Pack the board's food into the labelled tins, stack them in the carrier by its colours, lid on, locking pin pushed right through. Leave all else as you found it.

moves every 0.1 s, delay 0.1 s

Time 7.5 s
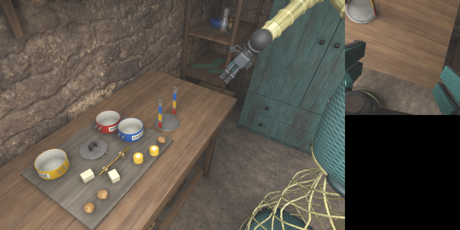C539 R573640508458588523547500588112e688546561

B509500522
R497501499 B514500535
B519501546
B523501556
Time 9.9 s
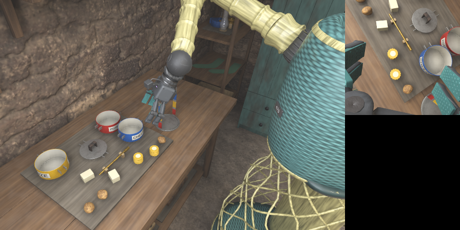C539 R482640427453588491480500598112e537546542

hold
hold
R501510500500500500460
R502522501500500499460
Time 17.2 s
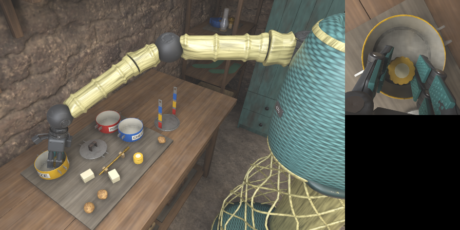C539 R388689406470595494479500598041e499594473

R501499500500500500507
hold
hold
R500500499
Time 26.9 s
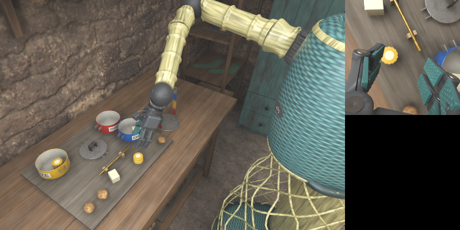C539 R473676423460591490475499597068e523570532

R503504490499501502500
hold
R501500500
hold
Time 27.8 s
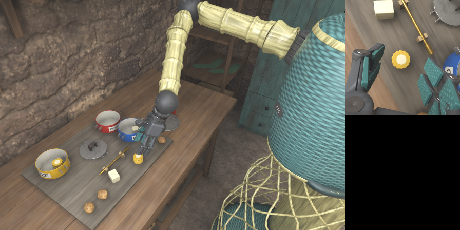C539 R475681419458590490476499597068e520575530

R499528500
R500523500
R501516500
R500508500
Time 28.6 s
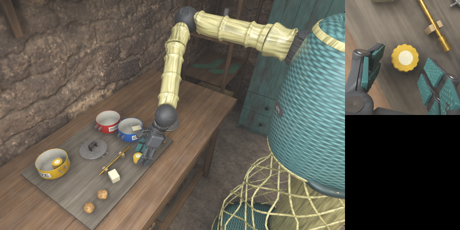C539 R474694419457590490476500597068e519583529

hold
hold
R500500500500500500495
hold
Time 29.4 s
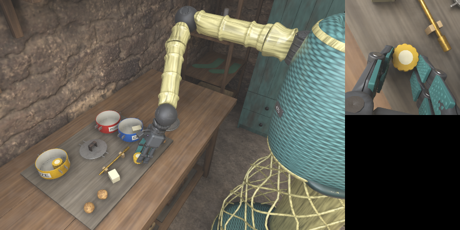C539 R474690419457590489475500597041e520579530

R470467495500501500500
R457471493
R450477493
R448480492e490492482
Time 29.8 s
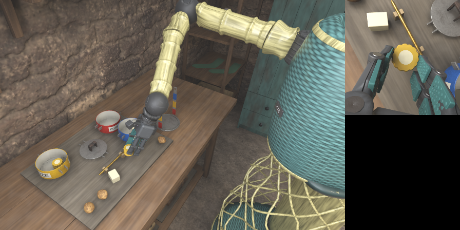C539 R460677417458590490476500597041e517570524

R447482492
R446484492
R445487492
R445492493
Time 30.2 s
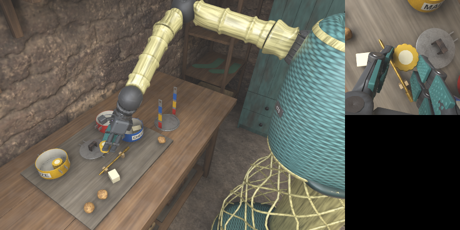C539 R437670413458590490476500597041e512568515

R445497492
R445502492500501502500e485517471
R444507493
R445510493
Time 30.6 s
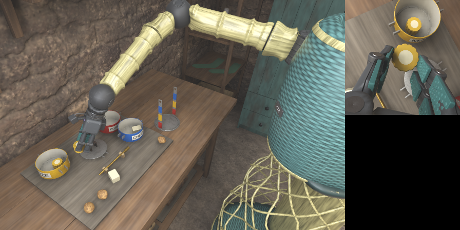C539 R413669410458590490477500597041e506574502

R446510493
R448510493
R453510494
R464509495500501501500
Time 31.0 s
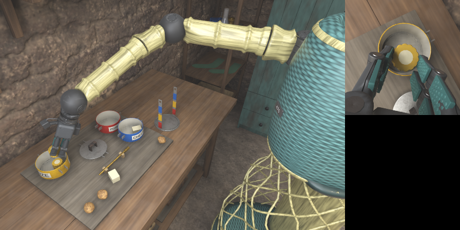C539 R390673406458590490477500597041e501585484

R476506496
R488503499
hold
hold
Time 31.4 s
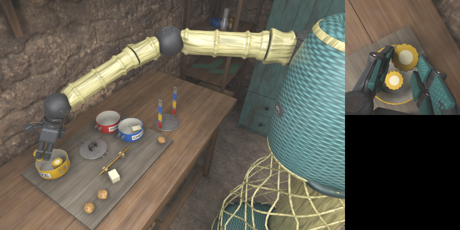C539 R381675405458590490477500597041e500589478

hold
R502509498
R503518498
R502523499
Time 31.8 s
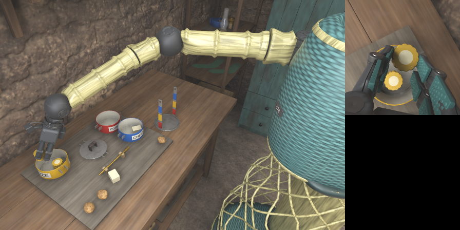C539 R381678404458590490477500597041e500591477

R501522500
R501521500
R500519500
R500516500
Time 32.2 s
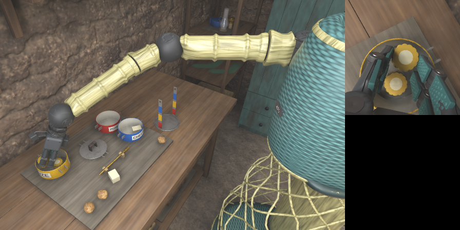C539 R382687404458590490477500597041e500596475

R500513500
R500506500
R501501499500500500510
R501499499500500500506
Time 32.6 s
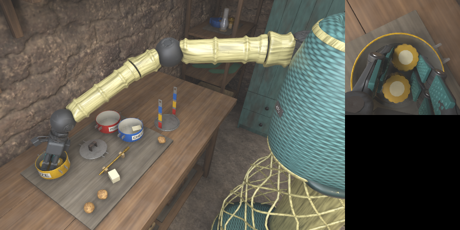C539 R381692404457590490477500597041e500599474

hold
hold
hold
hold
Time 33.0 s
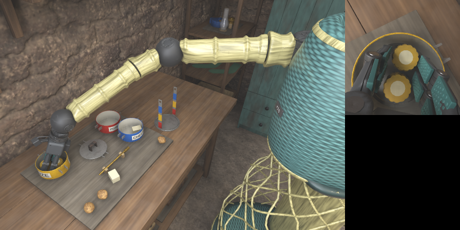C539 R382692404458590490477500597047e500599474

R500488500
R500476500
R502464499
R506461495500499500500
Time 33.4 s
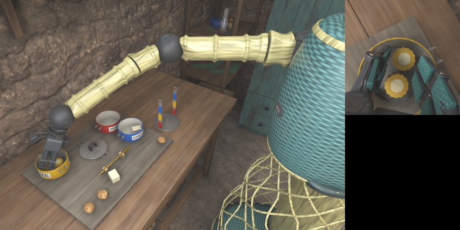C539 R382683404457590490477500597047e500593477

R517468484500495501500
R529481472500492501523
R535489467500490501500
R537492465499489501500
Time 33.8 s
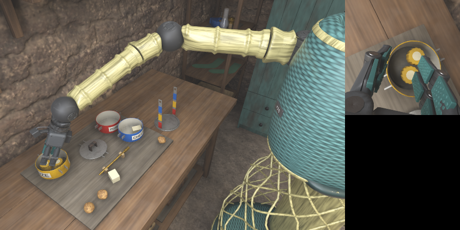C539 R392673394457589486468499595063e500583482

R538495464499489501500
R538496465499490501500
R538499465499491501500
R537503465499491501500
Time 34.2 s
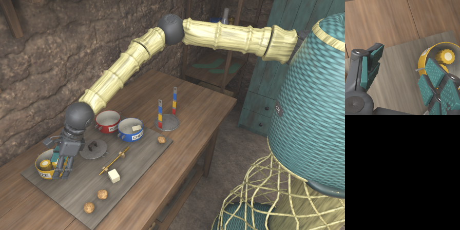C539 R409671380457588478454500589070e501578483

R537507465499490501500e499502496
R536509466499490501500e499505496
R534509468499491501500
R530508471499492500500
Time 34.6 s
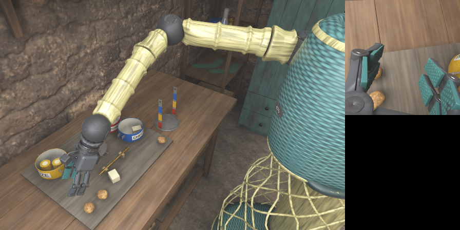C539 R425674366459586471442499582070e500579481

R524508478500494500500
R516506486500496500500
R508503493499498500500
hold
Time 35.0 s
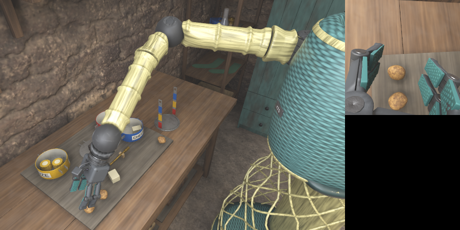C539 R432677359461586468437500578070e500580479

R500499500
hold
R500502500
R499512501
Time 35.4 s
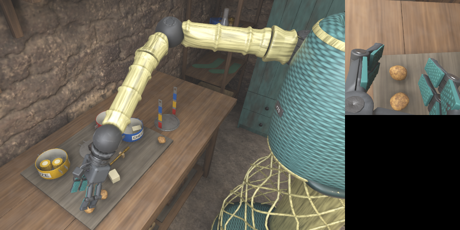C539 R432677359461586468437500578070e500580479

R498524502500499500500
R498529501
R499529501
R500524500
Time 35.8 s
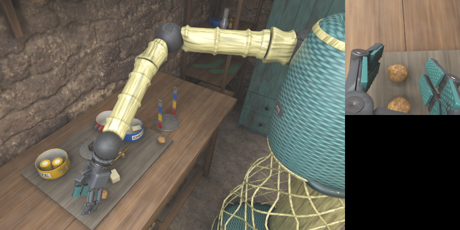C539 R431689359461586468436500577070e500587477

R501516500
R501508500
hold
hold
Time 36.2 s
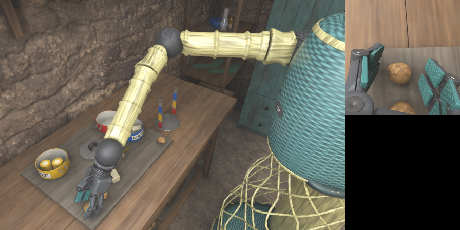C539 R432693359461586468436500577070e500590476

R500499500500500500470
hold
hold
hold
hold
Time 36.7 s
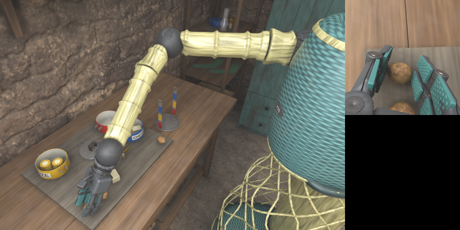C539 R432693359461586468436500577043e500590477

hold
R500487500500500500496
R500474502501500500500
R500467515502500498500
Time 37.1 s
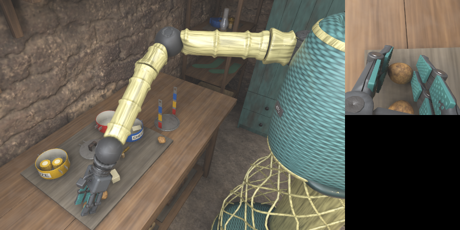C539 R431688360461586468436500577042e500586478

R501470529503500496500
R500476543503501495500e508482534
R500482551504501494500e510486537
R499486554505501493500
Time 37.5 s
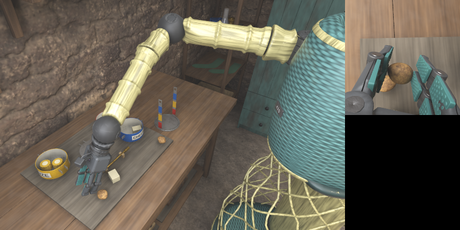C539 R431677376466590473437500578042e502578491

R499486553506501493500
R500487554506502493500
R500488555506502492500
R500491556506501493500
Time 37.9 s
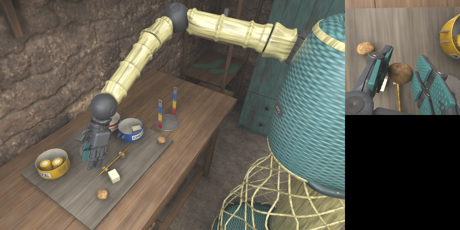C539 R431671399475595481439500579042e507572504

R500494556505501493500
R499496556505501494500
R499499556505501494500
R500503556505501494500e513502525
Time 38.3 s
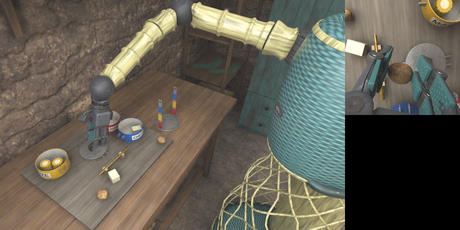C539 R430669423483598488440500580042e513569516

R500505556504502494500e513506525
R499507555504502494500
R499508555505501493500
R500509553505501493500
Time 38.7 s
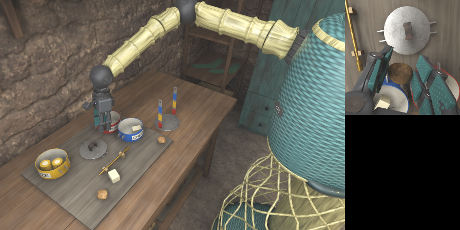C539 R429672448492600494441500581042e518571526

R500509553505501494500
R500509549504501495500
R500507543504501496500
R499505532503501497500
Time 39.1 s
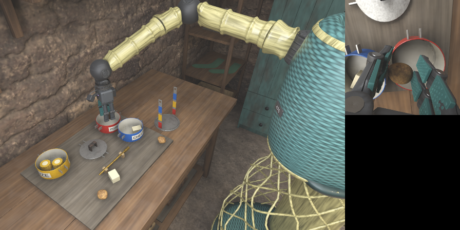C539 R429676469500600500443500582042e522573532

R500503521502500497500
R500502510
R500500502501500500500
hold
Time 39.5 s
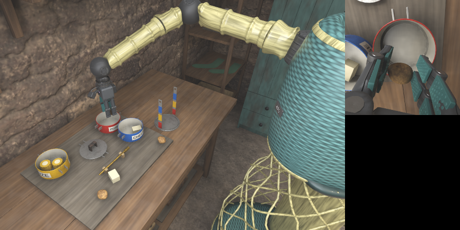C539 R429677475503600501443500582042e522574533

hold
R500509499
R499518499
R499522499
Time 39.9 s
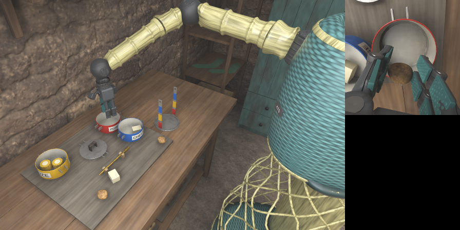C539 R428680475503600502443500582042e522576532

R500521500
R501520499
R501519499
R500516499
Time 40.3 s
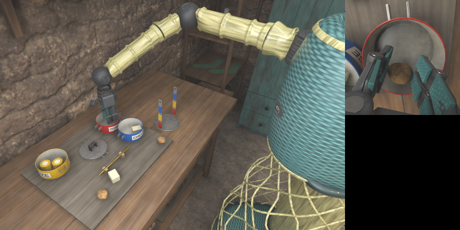C539 R429690475502600502443500582042e520580530

R499512500
R500506500
R501501500500500500510
R501501499500500500506
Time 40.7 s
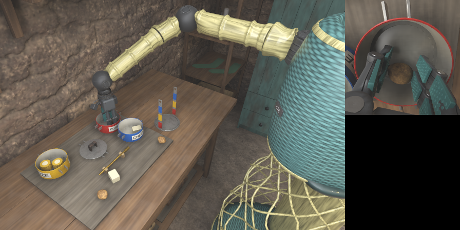C539 R428693475502600502443500582044e520582530

hold
hold
hold
hold
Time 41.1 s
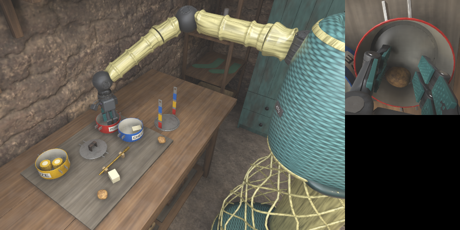C539 R428693474502600502443500582049e520582530

hold
hold
hold
hold
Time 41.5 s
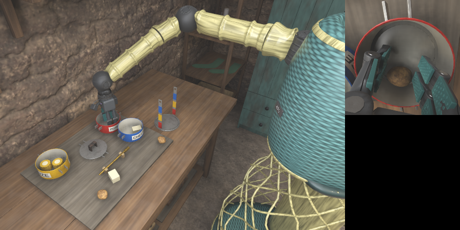C539 R428693474502600502443500582049e520582530

R500488500
R500475500
R501463497
R503460491
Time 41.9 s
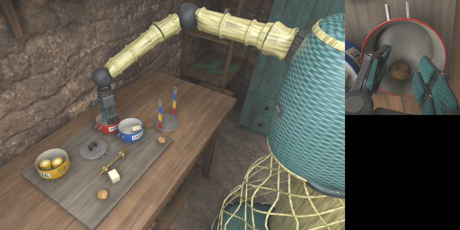C539 R428684474502600502443500582049e521577531

R507468475498500503500
R511480460495501507519e506491507
R514487452494501508500
R515490451494500508500
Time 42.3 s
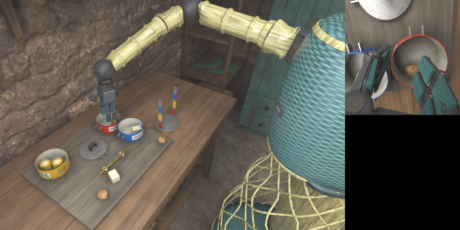C539 R433673460494600496444500583064e523571533

R514492449494500508500
R514494449494500508500
R515495450494500508500
R515497450494501508500
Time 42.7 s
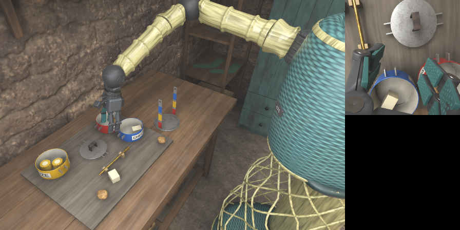C539 R439671438482598488444500583068e522568531

R515501450494501507500e491502487
R515505450495500507500e490505486
R515508450495500508500e488508483
R514508451495500508500
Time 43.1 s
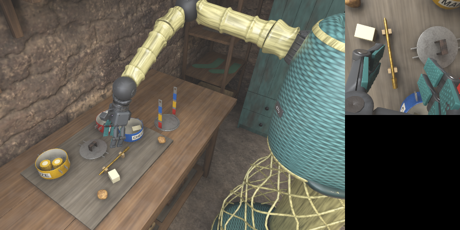C539 R446672417471594481444499583068e517570524

R514509455495500507500
R512509460495500506500
R509507469496500505500
R506505479498500503500
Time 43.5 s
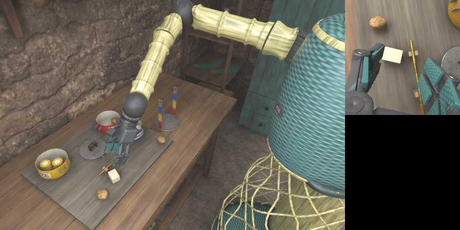C539 R451676400462589475445500583068e512574516

R504502489499500502500
hold
hold
hold
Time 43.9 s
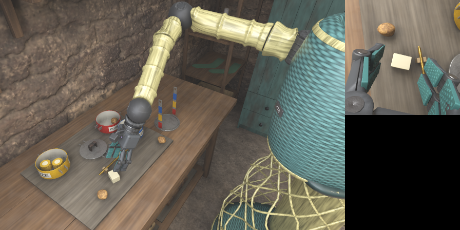C539 R452677397460588474445500583068e512575515

hold
hold
R499513501500497500500
R498525502499495500500
R498531502499496499500
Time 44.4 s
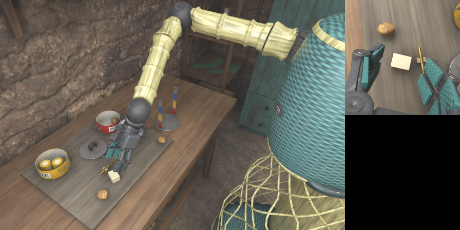C539 R452680397461588473442500582068e511578515

R499529501
R500524500e498519497
R501517499
R501508500
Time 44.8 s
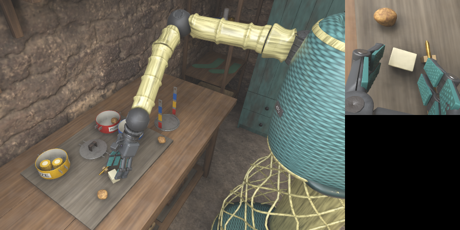C539 R451692397463588471440501580068e511585514

hold
hold
R500500499500500501471
hold
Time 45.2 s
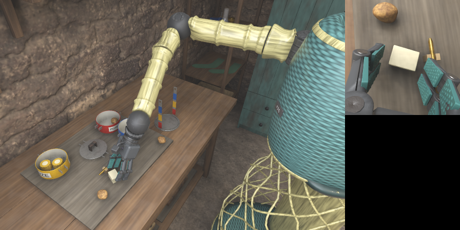C539 R452693397463588471441501580068e511586514

hold
R500499500
R500500500501500499497
hold
